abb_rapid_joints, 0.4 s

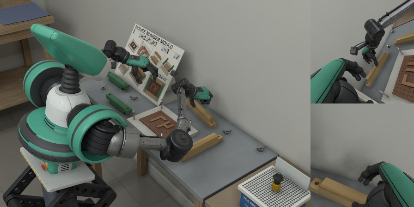R joints 77 21 -63 83 25 -70 72, 693 -21 69, 25 22 -94, 96 -21 20, 45, tips 15 17 124, 24 77 125, 6 77 125, -10 41 66, -21 39 60. L joints 47 43 -16 132 57 -80 8, 500 129 188, 33 -13 -94, -71 62 -33, 52, tips 15 -13 125, 24 -80 126, 7 -80 125, -10 -40 66, -21 -39 60. Torso joints 182. Base. Camera -400 -1174 1089, 49 68 -55, 81 -59 0
T_ROB_R: MoveAbsJ [76.8,20.8,-63.3,82.8,25.0,-69.7,72.2], vmax, fine, tool0;
T_ROB_R: g_MoveTo 44.8;
T_ROB_R: Set_thumb [15.0,17.3,124.0];
T_ROB_R: Set_index [23.6,77.1,125.5];
T_ROB_R: Set_middle [6.1,77.0,125.2];
T_ROB_R: Set_ring [-9.8,40.6,65.9];
T_ROB_R: Set_little [-21.2,38.8,59.6];
T_ROB_L: MoveAbsJ [47.3,43.5,-15.7,131.5,57.2,-80.2,8.5], vmax, fine, tool0;
T_ROB_L: g_MoveTo 51.8;
T_ROB_L: Set_thumb [15.1,-13.4,124.6];
T_ROB_L: Set_index [24.1,-80.1,125.6];
T_ROB_L: Set_middle [6.8,-80.2,125.3];
T_ROB_L: Set_ring [-9.8,-39.8,65.9];
T_ROB_L: Set_little [-21.5,-38.9,59.5];
Set_torso [182.5];
Set_base [0.0,0.0,0.0];

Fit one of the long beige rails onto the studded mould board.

T_ROB_R: MoveAbsJ [75.0,20.7,-65.3,80.4,23.4,-65.9,73.6], vmax, fine, tool0;
T_ROB_R: Set_thumb [15.1,17.2,124.0];
T_ROB_R: Set_index [23.6,77.2,125.1];
T_ROB_R: Set_ring [-9.9,40.8,65.5];
T_ROB_R: Set_little [-21.0,38.8,59.6];
T_ROB_L: MoveAbsJ [47.1,43.5,-15.7,131.5,57.2,-80.1,8.5], vmax, fine, tool0;
T_ROB_L: Set_thumb [15.0,-13.2,124.6];
T_ROB_L: Set_index [24.1,-80.3,125.6];
T_ROB_L: Set_ring [-9.8,-39.8,65.8];
T_ROB_L: Set_little [-21.1,-39.4,59.2];
Set_base [0.1,0.0,0.0];
